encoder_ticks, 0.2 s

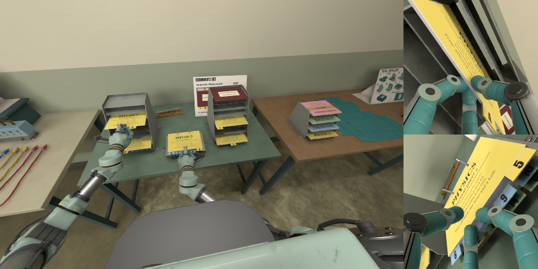R joints 13 -1 -45 86 -38 -59 -97, 572 6 83, 95 0 -30, -30 1 -95, 17, tips 0 -18 146, 13 8 146, -13 8 146. L joints 27 37 -37 86 -31 -31 -88, 696 317 204, 100 0 -7, 7 1 100, 0, tips 0 8 146, 5 -5 146, -5 -5 146. Torso joints 483. Base. Head -9 47. Camera 106 -10 719, 67 -11 -73, -16 -99 0
2196,2041,1535,3027,1621,1379,949,17,0,-18,146,13,8,146,-13,8,146,2350,2464,1626,3031,1691,1694,1052,0,0,8,146,5,-5,146,-5,-5,146,483,0,0,2048,1943,2582

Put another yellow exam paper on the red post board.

2153,2100,1540,3103,1630,1382,943,18,0,-17,146,14,9,146,-15,9,146,2222,2475,1704,3144,1570,1681,1114,43,0,-22,124,-28,16,110,29,17,110,484,0,0,2048,1943,2582
